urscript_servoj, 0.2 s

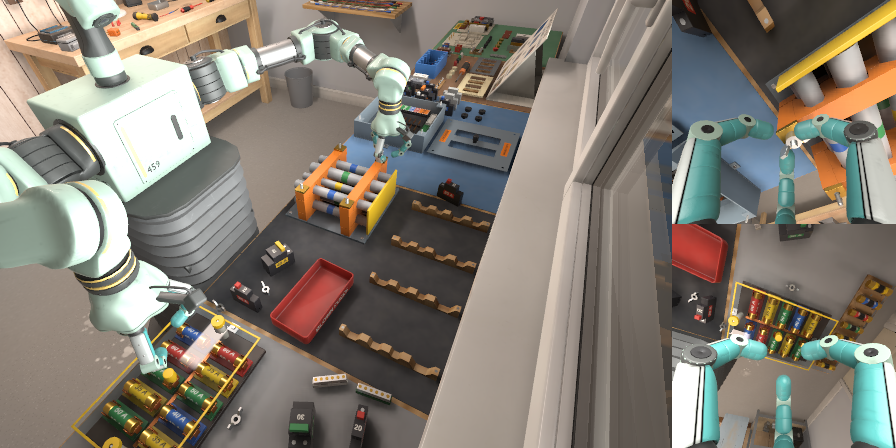R joints 130 56 -119 104 -103 109 -73, 451 -334 1011, 0 0 -100, -16 -99 0, 42, tips 0 -29 133, 25 14 132, -25 14 133. L joints 102 64 -106 93 -117 102 -95, 488 425 871, 0 0 -100, -5 -100 0, 30, tips 0 21 132, 18 -11 132, -24 -10 134. Torso joints 279. Base. Camera 814 -429 1492, -36 61 -70, 88 48 -4
servoj([2.2685, 0.9709, -2.0788, 1.8218, -1.8060, 1.9094, -1.2725]) # right
rq_move(180) # right
set_thumb([0.000, -0.029, 0.133]) # right
set_index([0.025, 0.014, 0.132]) # right
set_middle([-0.025, 0.014, 0.133]) # right
servoj([1.7744, 1.1124, -1.8432, 1.6313, -2.0417, 1.7728, -1.6636]) # left
rq_move(202) # left
set_thumb([0.000, 0.021, 0.132]) # left
set_index([0.018, -0.011, 0.132]) # left
set_middle([-0.024, -0.010, 0.134]) # left
set_torso([0.279])
set_base([0.000, 0.000, 0.0000])

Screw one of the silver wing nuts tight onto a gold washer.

servoj([2.2691, 0.9713, -2.0788, 1.8229, -1.8062, 1.9097, -1.2720]) # right
rq_move(181) # right
servoj([1.7594, 1.1259, -1.8188, 1.6451, -2.0585, 1.7904, -1.4312]) # left
rq_move(210) # left
set_thumb([0.000, 0.025, 0.132]) # left
set_index([0.020, -0.012, 0.132]) # left
set_middle([-0.011, -0.013, 0.130]) # left
set_base([0.000, 0.000, -0.0001])
